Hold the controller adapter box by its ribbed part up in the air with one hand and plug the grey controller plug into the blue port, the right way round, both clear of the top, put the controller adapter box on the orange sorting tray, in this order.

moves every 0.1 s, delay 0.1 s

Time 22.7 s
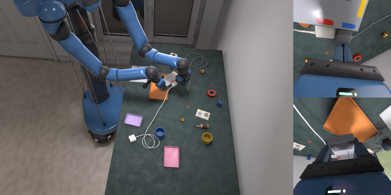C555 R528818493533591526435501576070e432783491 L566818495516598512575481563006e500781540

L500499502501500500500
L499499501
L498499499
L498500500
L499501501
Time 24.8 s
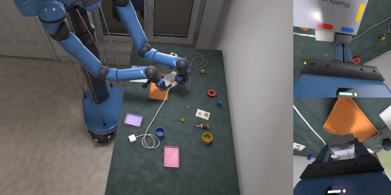C555 R528818493533590526436501577070e432783491 L564818498514598515574480565006e499782541

L496499504499500499500
L496499504499500499500
hold
hold
hold
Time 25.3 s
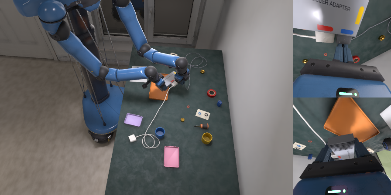C555 R528818492534590526437502577070e432783491 L564818498516598513573480565006e498783542

R502499496500504499500 L497501502501501502500
R501500499500500500500 L498501500501502502500
R500500502500498500500 L499500498
R498500504500497500500 L500498497500501500500
hold
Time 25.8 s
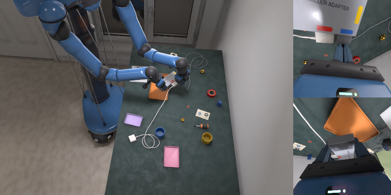C555 R529818492534590526436502577070e432783491 L564818498515598514574480564006e499783542

R498500504501497501500
R499500503501498501500 L500499499
R500500501500499500500 L499499500
hold
hold
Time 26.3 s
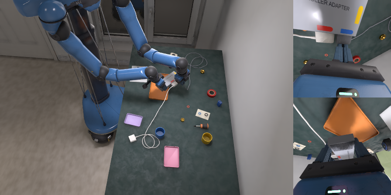C555 R528818492534590526436502576070e432783491 L564818498515598513575480564006e498783542

hold
L499499499500500500518
hold
hold
hold
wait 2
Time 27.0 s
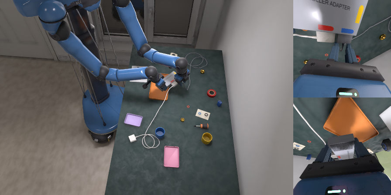C555 R528818493533591526435502576070e432783491 L564818498515598513575480563024e498783542

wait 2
L504492495498500498500
L509483489497501496500
L510474490495501494500
R499499500501499500500 L509470495492500492500
R497499501500495500500 L510475506491499491500
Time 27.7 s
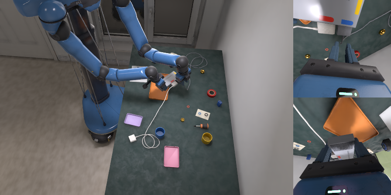C555 R528818493533591526435502576070e432783491 L567811494521597508574479564024e500782540

R495499502499491500500 L511482515491499492500
R494501503499487501500 L510488514492500493500
R493503503499483501500 L509492509493500494500
R494505502499479501500 L506496504
R494508502500477501500
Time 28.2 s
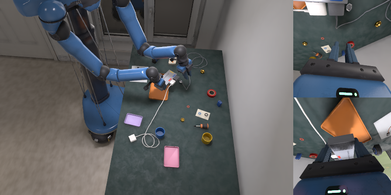C555 R526819494526591531421501561070e434782490 L572802499534594493570479568024e497785547

R495509502501476500500
R496509501501476499500
R497508501501478500500
R498507501502481500500
R498507501502485499500
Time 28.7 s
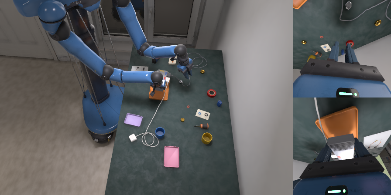C555 R523824495509591540402500521070e440777488 L573802499535594493570479568024e497785547

R498509501502489499500
R499512500
R499514500501498500500
R499509500
hold
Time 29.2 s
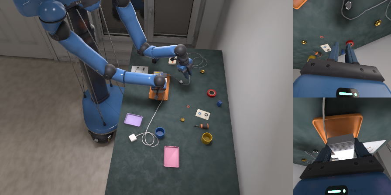C555 R523831495502590543400500503070e444774486 L573802499535594493570479568024e497785547

hold
hold
hold
R503506496
R505512493
R504514494
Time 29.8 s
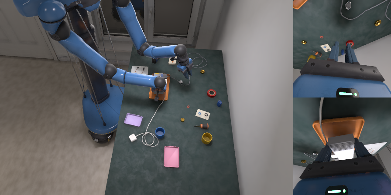C555 R523834494501590543400500503070e444773486 L573802499535594493570479568024e497785547

R501513497
R500511499
R500508500
R500504500500499500500
hold
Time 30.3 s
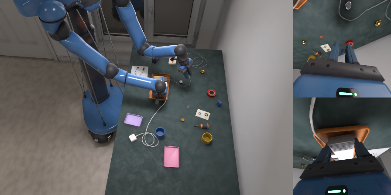C555 R524840492502590543400500503070e447771485 L573802499535594493570479568024e497785547

hold
hold
R499499501500500500512
hold
hold
hold
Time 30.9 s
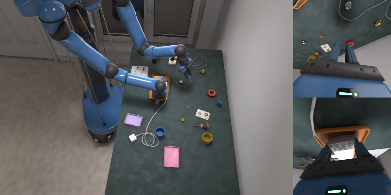C555 R524840493501590543400500502070e447771485 L573802499535594493570479568024e497785547

hold
hold
hold
R500500500
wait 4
R500488500
R499476499500501500500
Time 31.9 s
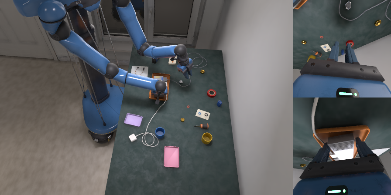C555 R524840493501590543400500502082e447771485 L573802499535594493570479568024e497785547

R496468493498505502500
R492467484496509504500
R484478468494513506500
R476491452493516507500
R472498443493517507500
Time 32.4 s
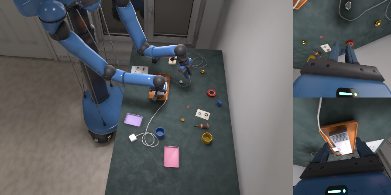C555 R520826485502593537401496515082e442775484 L573802499535594492570479568024e497785547

R472500442493518507500
R472501441492519506500
R472501441491519505500
R471500442491518505500
R471500441492518505500
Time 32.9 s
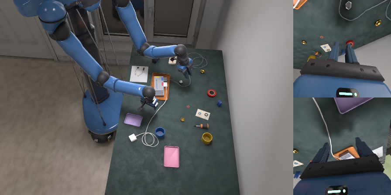C555 R505825453502597523413490549082e433779475 L573802499535594493570479568024e497785547

R471500442492519504500
R472500444492519503500
R474500449493517503500
R477500454493515502500
R481500461494512501500
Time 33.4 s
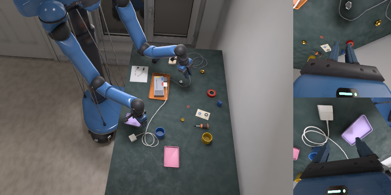C555 R489825423501600509436493577082e427779467 L573802499535594493570479568024e497785547

R484500467495510501500
R488499474496509501500
R491499481497507500500
R495499490498503500500
R498500498
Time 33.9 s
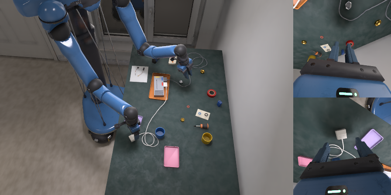C555 R481825406500600501452499588082e424778461 L573802499535594493570479568024e497785547

hold
hold
hold
R500500500500500500477
hold
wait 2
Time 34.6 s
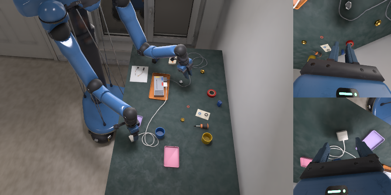C555 R480825406500600500453500588082e424778461 L573802499535594493570479568024e497785547

hold
hold
hold
hold
R500501500
R499509500
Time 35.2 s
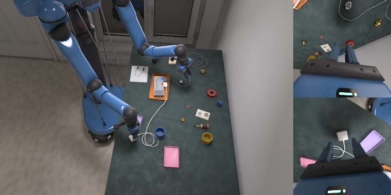C555 R480825406500600500453500588059e424778461 L573802499535594493570479568024e497785547

R499519501
R498524501
R499524500500499500500
R499522500
R500519500
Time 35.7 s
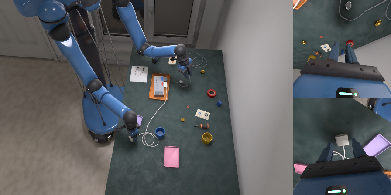C555 R480836406500600501452499588059e423779462 L573802499535594493570479568024e497785547

R500515500
R500511500
hold
R500501500
hold
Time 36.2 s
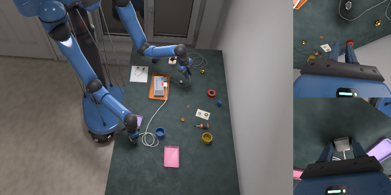C555 R480843406500600500452500588059e423779462 L573802499535594493570479568024e497785547

hold
R500500500500500500460
R500500500500500500460
R500499500500500500460
R500499500500500500460
R500500500500500500490
R500500501500500500490
R500499501500500500490
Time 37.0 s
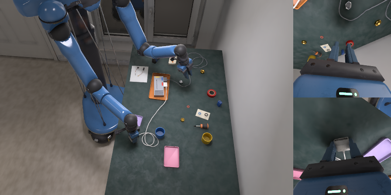C555 R480843406500600500452500588042e423779462 L573802499535594493570479568024e497785547

hold
hold
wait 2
R499499499500505500500
R498498499500511500500
R498496499500516500500
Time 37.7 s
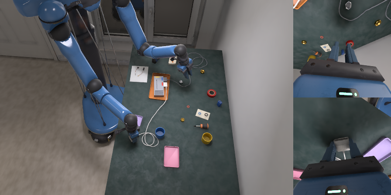C555 R480843406500600501454499589042e423779462 L573802499535594493570479568024e497785547

R497497499500519500500
R496497498500522500500
R495497497500524500500
R495498497500525500500
R494499498500525500500
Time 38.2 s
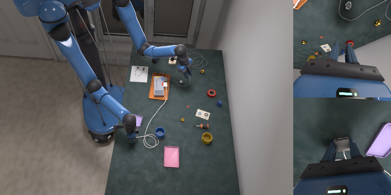C555 R478841405500600500491500600042e422780462 L573802499535594493570479568024e497785547

R494499498500525500500
R495499497500525500500
R495499497500525500500
R495500497500525500500
R495500497500525500500
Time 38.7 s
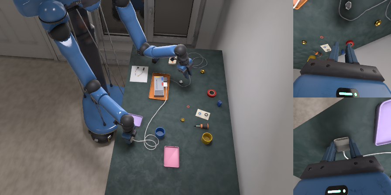C555 R475841403500600500539500592042e420780462 L573802499535594493570479568024e497785547

R495500497500525500500
R494500498500525500500
R494500498500525500500
R495500498500524500500
R496501498500522500500
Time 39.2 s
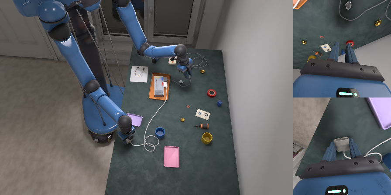C555 R472841402500600500577500564042e419781462 L573802499535594493570479568024e497785547

R496501498500520500500
R496501498500519500500
R497502498500516500500
R497502499500514500500
R498501499500512500500
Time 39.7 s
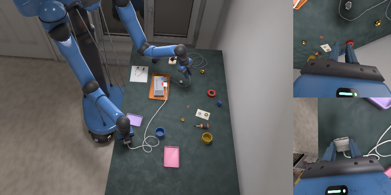C555 R470842401500600500595500531042e418781462 L573802499535594493570479568024e497785547

R499501499500510500500
R499501500500508500500
R499501500500506500500
R500501500500503500500
R500500500500501500500
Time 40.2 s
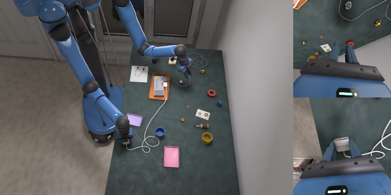C555 R469843400500600500599500513042e417781462 L573802499535594493570479568024e497785547

hold
hold
R500499500500500500515
hold
hold
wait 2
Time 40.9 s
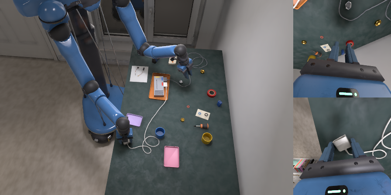C555 R469843400500600500599500512057e417781461 L573802499535594493570479568024e497785547

hold
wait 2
R500491501
R500482501
R500474500
R500470499
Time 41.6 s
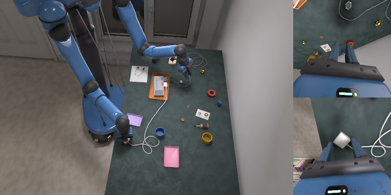C555 R469839400500600500599500512057e417782462 L573802499535594493570479568024e497785547

R502467498499500499500
R503468497498500499500
R503471497498500499500
R502475497499500499500
R502480497
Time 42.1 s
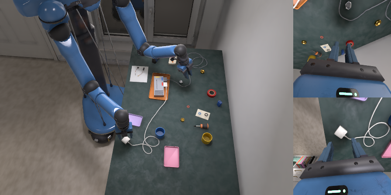C555 R470822399502600497599498512057e419780460 L573802499535594493570479568024e497785547

R502485498500500499500
R501492499
hold
hold
hold
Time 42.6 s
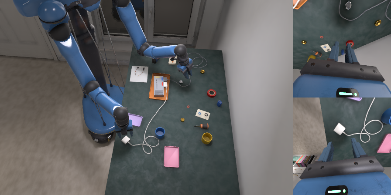C555 R471815398503600497599497512057e420779459 L573802499535594493570479568024e497785547

hold
hold
hold
hold
hold
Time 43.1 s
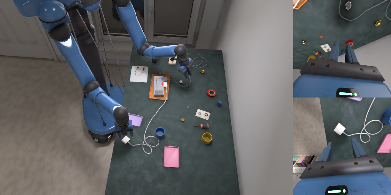C555 R471815398503600497599497512057e420779459 L573802499535594493570479568024e497785547

hold
hold
hold
hold
hold
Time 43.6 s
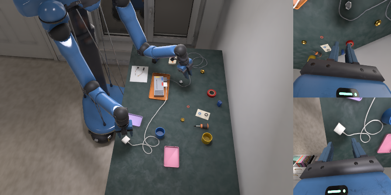C555 R471815398503600497599497512057e420779459 L573802499535594493570479568024e497785547

done
